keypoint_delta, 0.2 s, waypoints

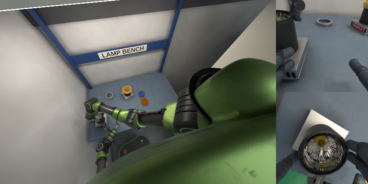R -368 845 243, 6 100 7, 64 -9 76, 78, tips 0 -47 145, 12 48 147, -12 49 147. L -258 898 221, -26 33 91, 96 3 26, 94, tips 0 56 146, 12 -55 147, -12 -55 147. Base. Camera 953, 0 85 53, 100 0 0

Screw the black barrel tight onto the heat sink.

R501485500494500496504500506t500494500i500505500m500506500 L499505499500499499508507502t500500500i500500500m500503500 B500500500
